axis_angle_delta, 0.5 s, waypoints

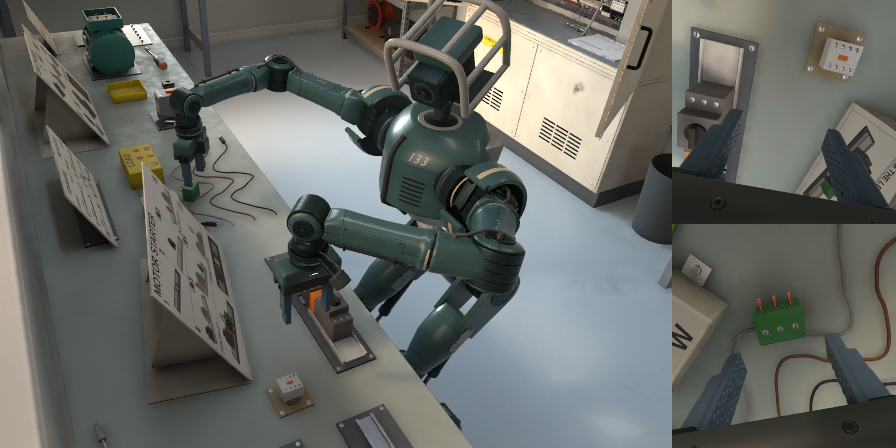R 505 -388 77, -1 -1 -100, -63 -78 1, 68. L 482 258 151, 1 0 -100, 100 0 1, 68. Base. Camera 825 958 929, -39 -70 -60, -89 46 5

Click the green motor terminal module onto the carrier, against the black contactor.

right position: 0.7 -0.3 -3.2; rotation: 0.03 0.03 -1.00 0.5
left position: 0.0 0.0 0.0
